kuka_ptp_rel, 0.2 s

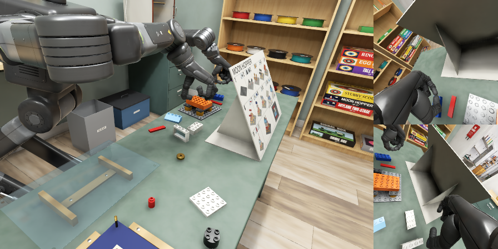R joints 107 42 -94 114 62 -71 67, 532 -101 897, 1 -1 -100, 98 20 0, 24, tips 17 19 106, 16 74 108, 6 43 74, -10 40 66, -22 39 59. L joints 90 39 -78 87 50 -78 62, 652 222 855, 0 0 -100, -97 -23 0, 0, tips 18 -36 107, 19 -52 108, 6 -44 74, -10 -40 66, -22 -39 59. Torso joints 189. Base. Camera 492 -760 1173, 1 87 -49, 100 3 8

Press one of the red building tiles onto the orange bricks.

R: GRIP(24.4)
L: PTP_REL {A1 0.10, A2 3.33, A3 -0.25, A4 0.99, A5 6.38, A6 7.60, A7 -13.77}
L: SET_thumb({thumb_x 0.1, thumb_y -2.2, thumb_z 0.1})
